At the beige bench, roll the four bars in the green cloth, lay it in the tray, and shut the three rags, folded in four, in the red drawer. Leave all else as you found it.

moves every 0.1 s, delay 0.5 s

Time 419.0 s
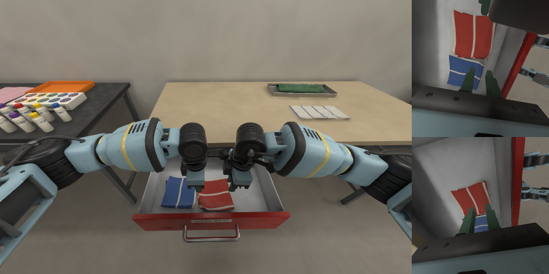C543 R522611312491600498501498400024e599563290 L493611312504600498501498400024e415559296 E500543

hold
R500500500
hold
R500501501 L500502501
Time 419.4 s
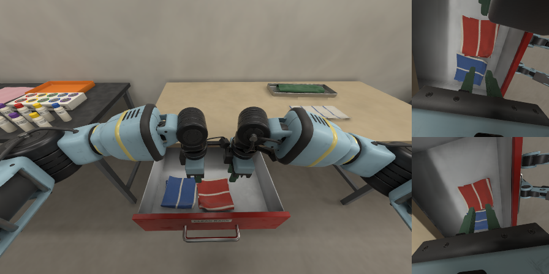C543 R522604315491600500501500400024e599559291 L493604315504600500501500400024e416555297 E500543

R500505505501500500500 L500506504501500500500
R500511510502500499500e498501501 L501512509502500500500
R499519516503500499500e496504501 L501519515503500499500
R498525522503500500500e494508501 L501525520503500499500
R498530526504500500500 L501530524504500499500
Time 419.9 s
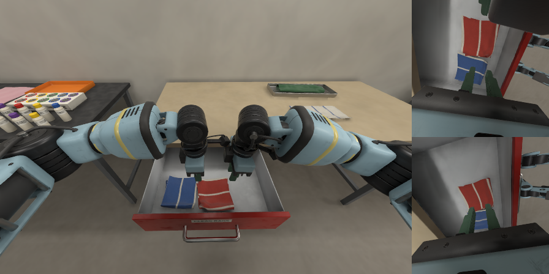C543 R522604315491600500501500400024e599559291 L493604315504600500501500400024e416555297 E500543

R499532528504501500500 L502533526505500499500e506511499
R499533528504501500500 L502534526505500499500
R499535526505500500500 L502535524505500499500
R499538522505500500500 L502537519504500499500
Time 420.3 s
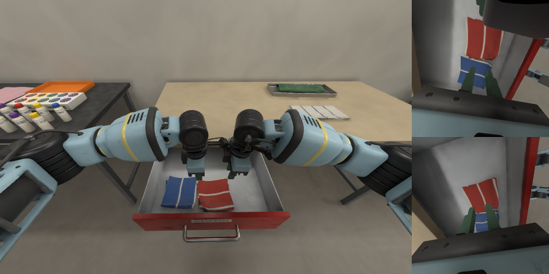C543 R521611322492600503501503400024e597561291 L493612321505600503501503400024e417558297 E500543

R499539517504500500500 L503537515504500500500
R499535512503500500500 L502534512503500500500
R499528509503500500500 L502528510503500500500
R499520507 L501520507
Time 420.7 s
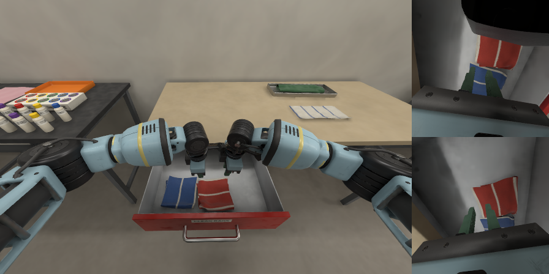C543 R521627334492599509501509400024e592567291 L494627332506599510501510400024e420565296 E500543

R499513504 L501512503
R500506502501500500500 L500505502
L500502500501500500500
hold
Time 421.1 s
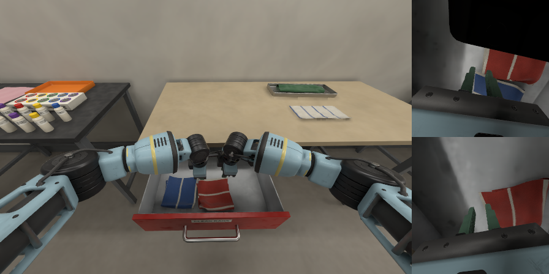C543 R521642340492599514501514401024e588574290 L495642338506599514501514401024e425572295 E500543

L500500500
hold
hold
R500505499 L500505500
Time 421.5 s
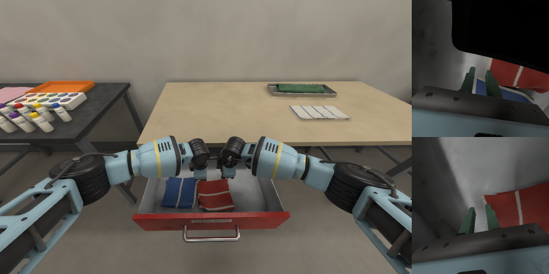C543 R520645341492599515501515401024e587576290 L495645339505599515501515401024e426574294 E500543

R500511499 L500509500e501501500
R500512500 L500510500499501499500
R500510500 L500507500
L499506500
R501506500
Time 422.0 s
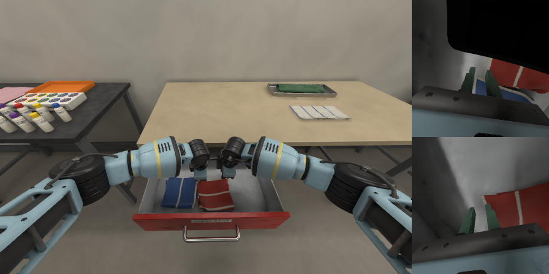C543 R520645341492599515501515401024e587576290 L495646339506599516501516401024e426574294 E500543

hold
hold
R501506499500501501500 L499505499
R501506498
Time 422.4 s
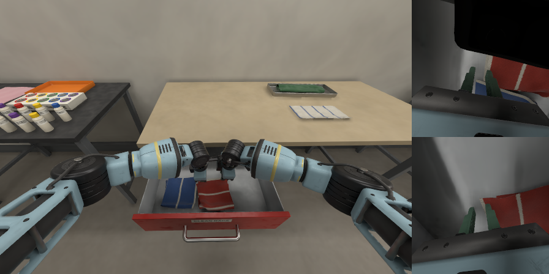C543 R520648341492599515501515401024e586578290 L495648339507599515500515401024e426574294 E500543

R501506496500500500500e501499500 L499506498
R501506495 L499505496
R501506493 L499506495
R501506492 L499506495500499501500
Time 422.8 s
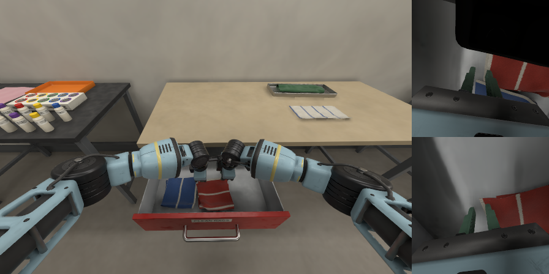C543 R521648341492599515500515401023e586578290 L495648339507599515500515401024e426574294 E500543

R501506492 L498506495
R501506492499500500500 L499506495
R500506493 L499506495
R500506494 L498506496
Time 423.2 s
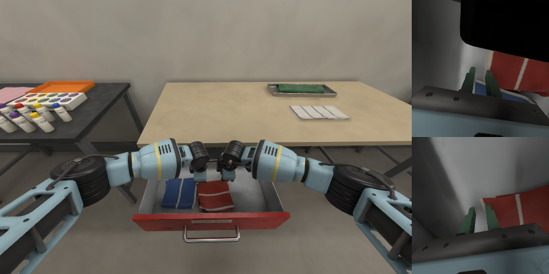C543 R521649339492598515501515401023e588577290 L495648338507599515500515401024e426575294 E500543

R501506495 L498506497
L499506498500500501500
hold
R501506498
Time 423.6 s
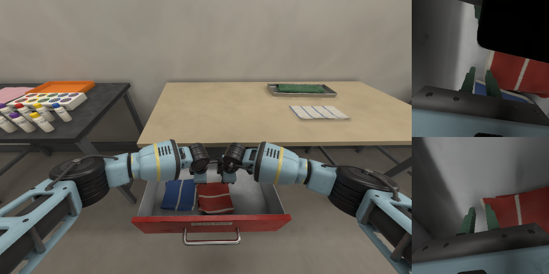C543 R521649337491598515501515401023e589578289 L495648336506599515501515401024e425575294 E500543

hold
hold
R501499498 L498499499
R501490497499500500507 L498490498499500500506
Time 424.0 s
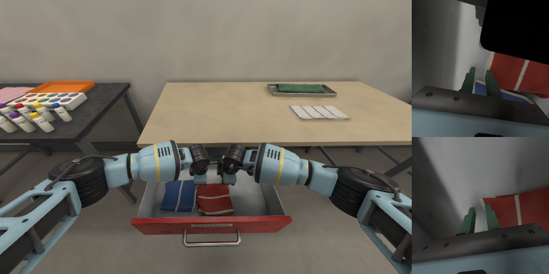C543 R521649336491598515500515401023e589578289 L495648336506599515501515401024e425575294 E500543

R501476498498500500500 L499476499498500500500
R501464498497500499500 L499465499497500500500
R502457498496500499500 L499458498497500500500
R502454498496500500500 L499455498496500500500e496475507
R502453499496499500500 L499453498495500500500
R502454499495499500518e501475507 L499454498495500501518
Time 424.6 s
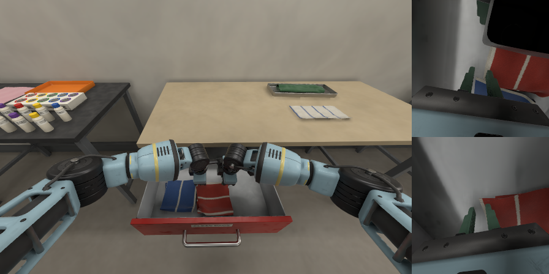C543 R521645334491599514500514401030e591575289 L494645334506599514501514401030e424572294 E500543

R502458499495498500500 L499458497496498500500
R502463501496495499500 L500462496496495500500
R501473504497490499500 L500473494496490500500
R501482507497486500500 L502483493497486499500
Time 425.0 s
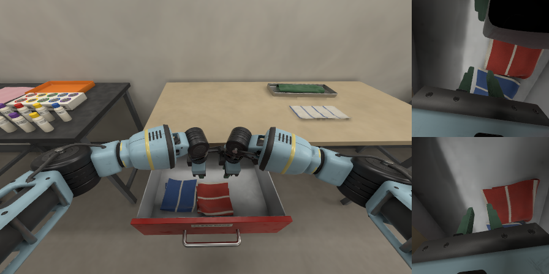C543 R522626334492599509501509400030e593567292 L494626334506599509501509400030e421562297 E500543

R501487508498484500500 L502487492498484499500
R500487509499484500500 L502487492499484499500
R500486509500483500500 L502487492500484499500
R500486509500483499500 L503487492500483499500
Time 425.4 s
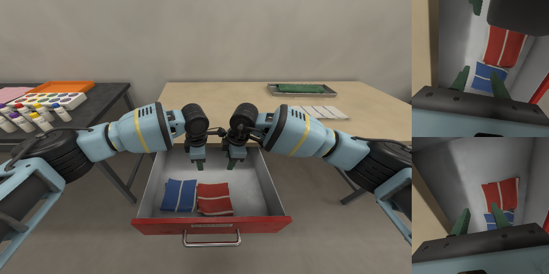C543 R522608334492600502507502400048e592558294 L494608333506600503507502400048e421555298 E500543

R499487508500484499500 L504487492500483500500e500491501
R498488508501484500500 L504487492500483500500
R498490508501484500500 L505490492500484499500
R497493508500483500500 L506493492500484499500
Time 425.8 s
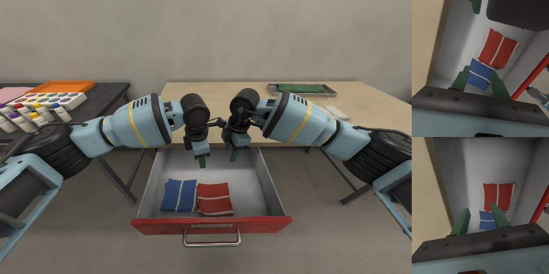C543 R523602338492600497531499405048e589554296 L495602329507600502530500405048e420554298 E500543

R496495508500483500500 L506496492500484500500
R496497507500484500500 L506497493501483500500
R496500507500484500500 L507499493501483499500
R495500507500483500500 L508500494500484499500
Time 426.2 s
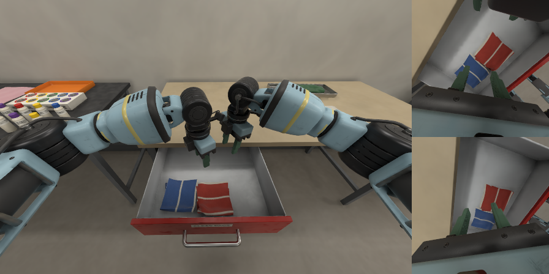C543 R522596342494600496554500416048e585550297 L496596326507600504554500416048e420551299 E500543

R494500506501483500500 L508500494500484500500
R494500506501484500500 L508500494501483500500
R494500506500484500500 L509500494501483500500
R494500505500484500500 L509500495500484499500
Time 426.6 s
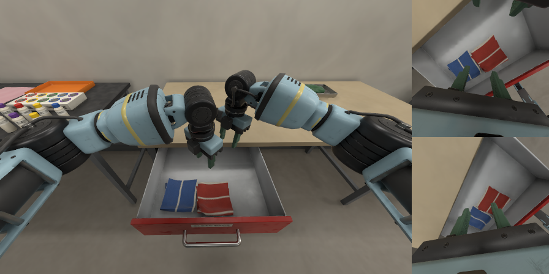C543 R520594345495600494574499432048e580549299 L499594322506600507574500433048e422551299 E500543

R493500504501483500500 L509501496500484499500e509498501
R493500504501483500500 L510501496501484500500
R492500504500484500500 L511500497501484500500
R492501503500484500500 L510500498501484500500
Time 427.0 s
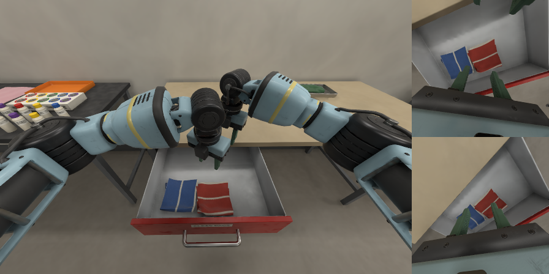C543 R518594348497600493588500453048e575548300 L503594320504600509589500454048e426551299 E500543

R493501502500486500500 L509500498501485500500
R495500502500489500500 L507500498500488500500
R496500501500492500500 L505500499500492499500
R497500500500495500500 L504500500500495499500
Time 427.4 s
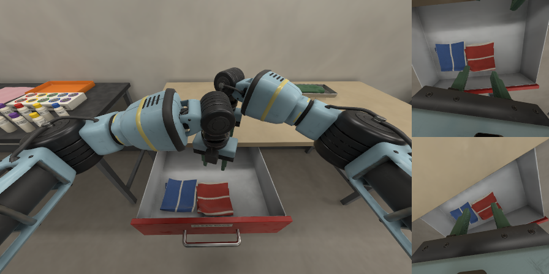C543 R515594350498600492597500478048e570547300 L507594318502599510597500477048e431551300 E500543

L502500500500498500500
R500500500501499500500
R500500500
R500500500500500500500
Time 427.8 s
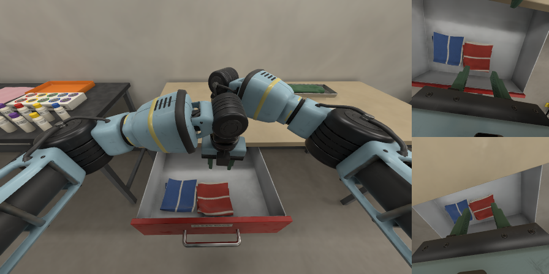C543 R512594351500600492600500497048e566546301 L511594317500599511600500498048e435551300 E500543

hold
hold
B501498500
B501496500
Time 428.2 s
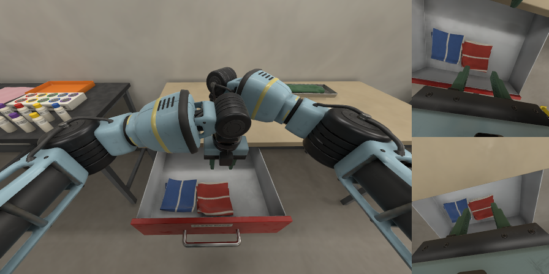C543 R512594351500600493600500501048e566546301 L511594317500599511600500501048e436551300 E500543

L501500500 B502493500
B503491500
B505488500
B506485500
B506483500
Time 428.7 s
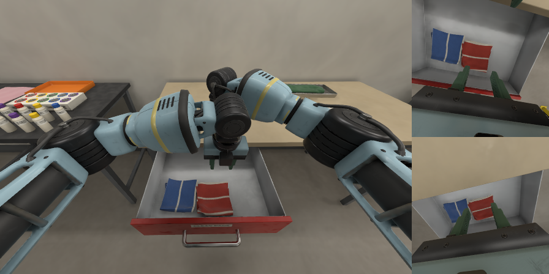C543 R512594351500600492600500501048e566546301 L511594317500599511600500501048e436551300 E500543

B506480500
B507478500
B508476500
R500500501 B509474499
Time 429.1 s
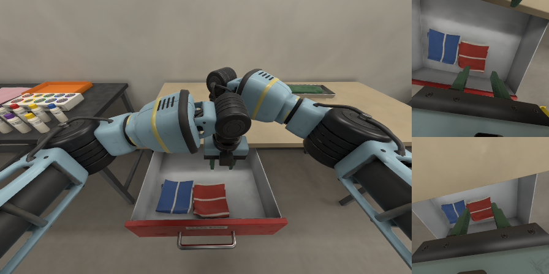C543 R512594351500600492600500501048e566546301 L512594317500599511600500501048e436551300 E500543

B510471499
B511469500
B511468500
B512467500
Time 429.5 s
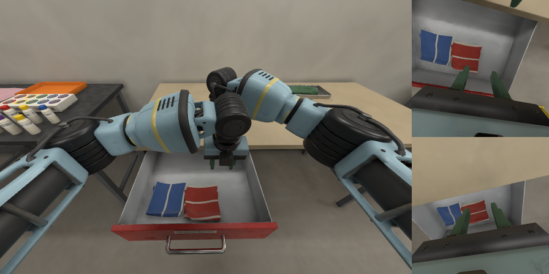C543 R512594351500600492600500501048e566546301 L511594317500599511600500501048e436551300 E500543

B512466500
B512464500
B513463500
B513462500
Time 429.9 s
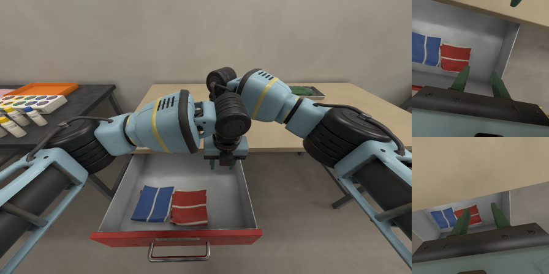C543 R512594351500600492600500501048e565546301 L511594317500599511600500501048e436551300 E500543

B513462499
B513461499
B514461500
B514461500
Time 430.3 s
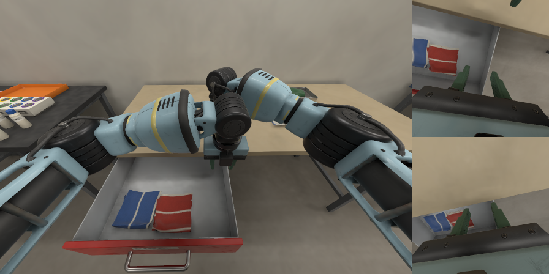C543 R512594351500600492600500501048e565546301 L511594317500599511600500501048e436551300 E500543

B513461500
B513461500
B513462500
B513463499
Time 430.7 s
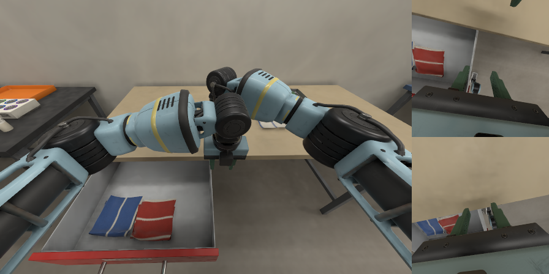C543 R512594351500600492600500501048e565546301 L511594317500599511600500501048e436551300 E500543

B513464500
B512465500
B512466500
B511468499
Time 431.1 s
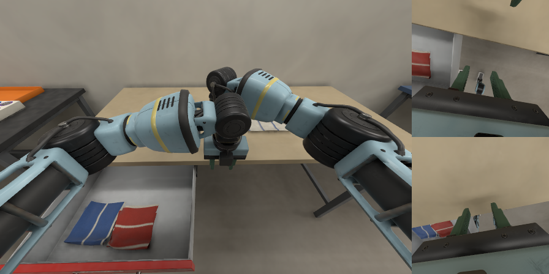C543 R512594351500600492600500501048e565546301 L511594317500599511600500501048e436551300 E500543

B511469500
B510471500
B509473500
B509475500
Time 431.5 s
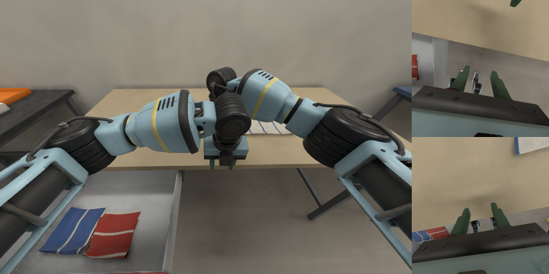C543 R512594351500600492600500501048e565546301 L511594317500599511600500501048e436551300 E500543

B508477500
B507479500
B506482500
B505485500
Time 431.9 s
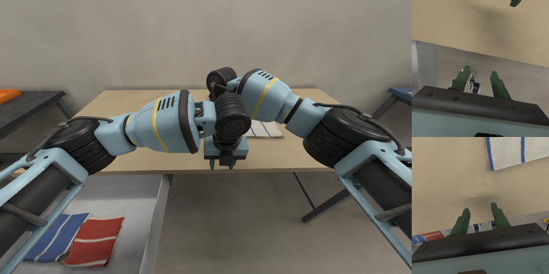C543 R511594351500600492600500501048e565546301 L511594317500599511600500501048e436551300 E500543

B505487499
B504489500
B503492500
B501495500
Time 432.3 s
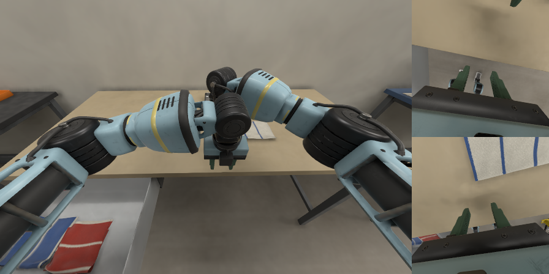C543 R511594351500600492600500501048e565546301 L511594317500599511600500501048e436551300 E500543

B501498500
B505497500
B514491500
B525483500
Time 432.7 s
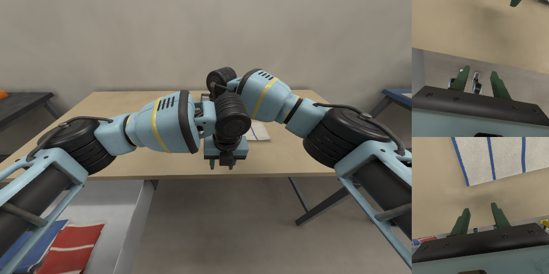C543 R511594351500600492600500501048e565546301 L511594317500599511600500501048e436551300 E500543

B535476500
B543472500
B547469500
B548468501
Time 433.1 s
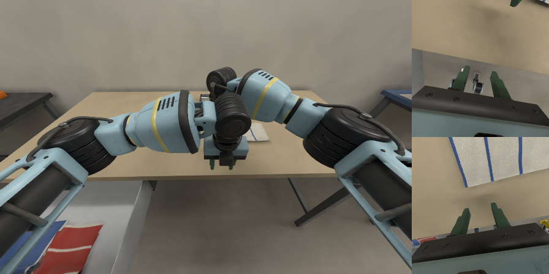C543 R512594351501600493600500501048e566546302 L512594317500599512600500501048e437551301 E500543

B547469501
B542472500
B535477500
B526484500
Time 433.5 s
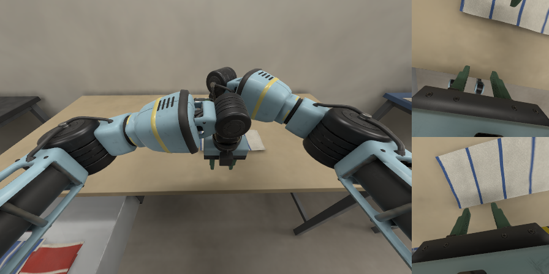C543 R512594351500600492600500501048e566546301 L511594317500599511600500501048e436551300 E500543

B515491500
hold
hold
hold
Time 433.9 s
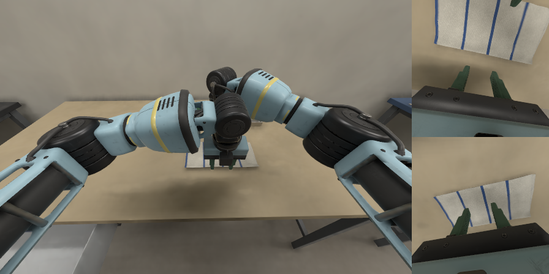C543 R511594350500600492600500501048e565546300 L511594317500599511600500501048e436551299 E500543

hold
hold
hold
hold
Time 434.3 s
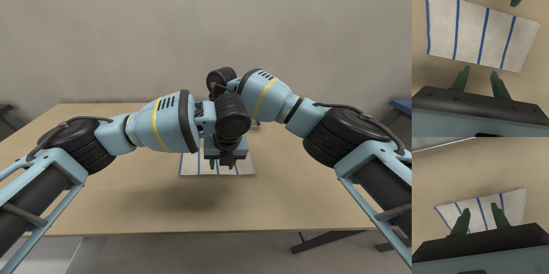C543 R512594351500600492600500501048e565546301 L511594317500599511600500501048e436551300 E500543

R499502499 L499502500
R499506498 L499506502499500500500
R498510497 L498510503497500500500
R497512497499500500500 L497512504497500500500
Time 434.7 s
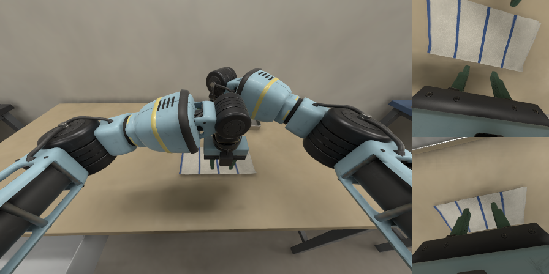C543 R512594351500600492600500501048e565546301 L511594317500599511600500501048e436551300 E500543

R496515496 L496514504497500500500
R496516496 L496516504496500500500
R497517497 L497517504
R498517498 L498517503498499500500
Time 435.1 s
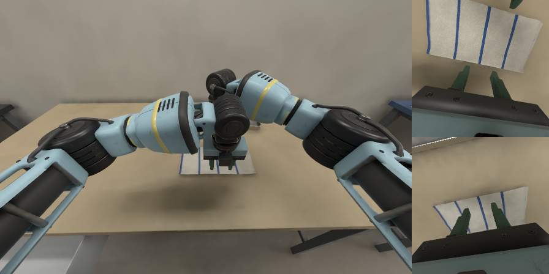C543 R511596350500600492600500501048e566547301 L511596317500600509600500501048e436553300 E500543

R498514499 L499515501
R499511499 L500512501500500500500
R500509499 L500508501
R501506500 L500505500500500500497
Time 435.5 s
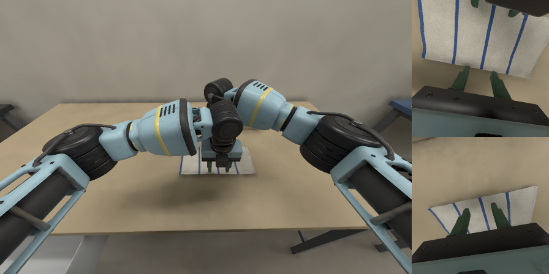C543 R510603348500600491600500501048e565551300 L509603319500600504600500501048e435557299 E500543

R500503501500500500497 L500503499500500500508
R500502501499500500496
R501502500499500500490 L500502500
hold
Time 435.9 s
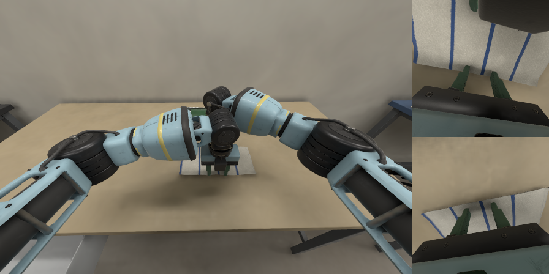C543 R509609348500600491600500501048e565554300 L509609320500600504600500501048e435560299 E500543

R500502500500500500510
hold
hold
hold
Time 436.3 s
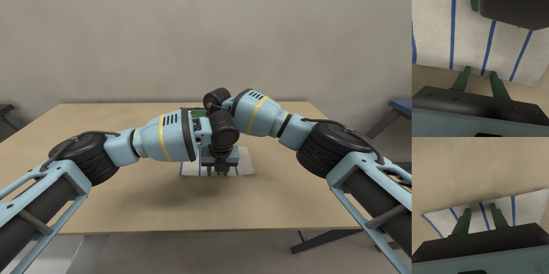C543 R509609348500600491600500501037e565554300 L509609320500600504600500501046e435560299 E500543

R500502500500500501495 L500502500500500500496
hold
hold
hold
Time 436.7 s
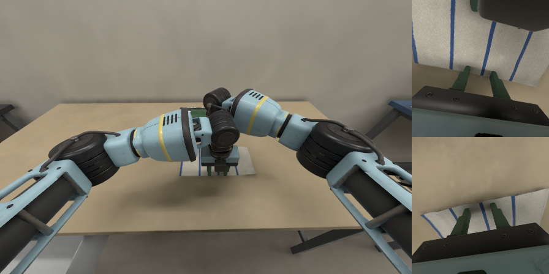C543 R509609348500600491600500501046e565554300 L509609320500600504600500501046e435560299 E500543

R500502500500500500496 L500502500499500500496
hold
hold
R500502500499500500496 L500502500500500500496
hold
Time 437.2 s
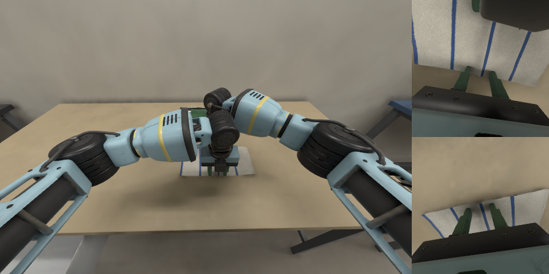C543 R509609348500600491600500501042e565554300 L509609320500600504600500501042e435560299 E500543

hold
R500502500500500500496 L500502500500500500495
hold
hold
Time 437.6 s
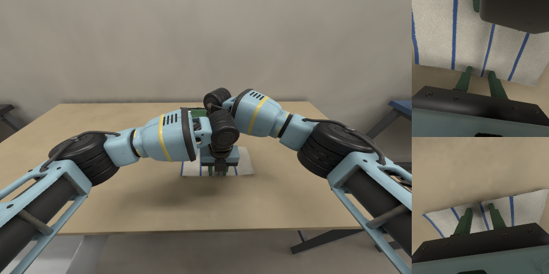C543 R509609348500600492600500501034e565554300 L509609320500600503600500501034e435560299 E500543

hold
R500502500500500500495 L499502500500500500496
hold
L500502500
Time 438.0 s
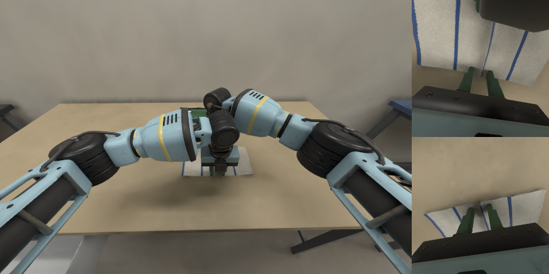C543 R509609348500600491600500501030e565554300 L509609320500600504600500501030e435560299 E500543

R500502501499500500496 L500502500499500500496
hold
R500502500500500500500
hold
R500502500500500500496 L500502500500500500496
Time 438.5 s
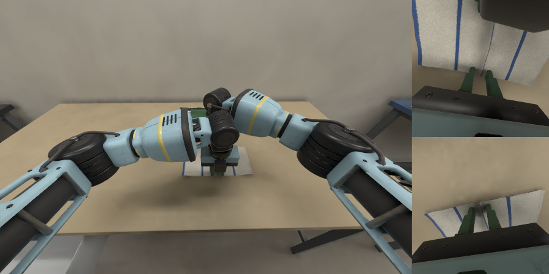C543 R509609348500600492600500501026e565554300 L509609320500600504600500501026e434560299 E500543

hold
hold
hold
hold
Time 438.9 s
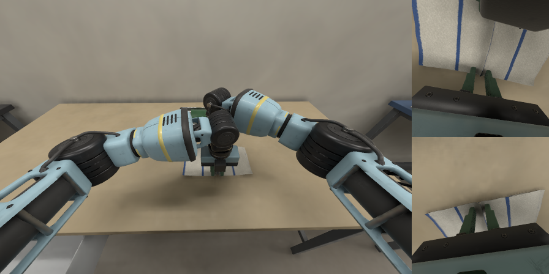C543 R509609348500600491600500501022e565554300 L509609320500600504600500501022e434560299 E500543

hold
R500502501500500500496 L500502500500500500496
hold
R501502500
hold
R500502500500500500497 L500502500499500500497
hold
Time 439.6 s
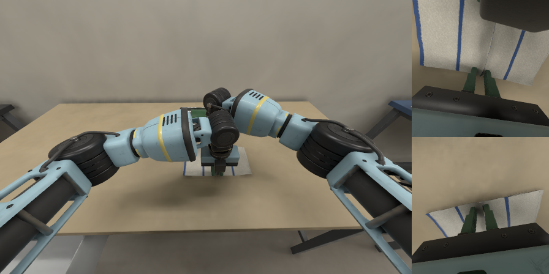C543 R509609348500600491600500501015e565554300 L509609320500600504600500501017e434560299 E500543

hold
hold
R501502500499500500494 L500502500500500500494
R501502500499500500494 L500502500500500500494
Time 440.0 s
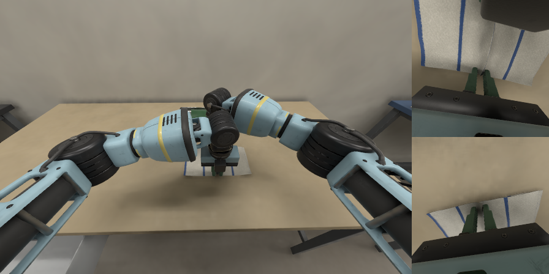C543 R509609348500600492600500501013e565554300 L509609320500600504600500501012e434560299 E500543

hold
hold
hold
hold
hold
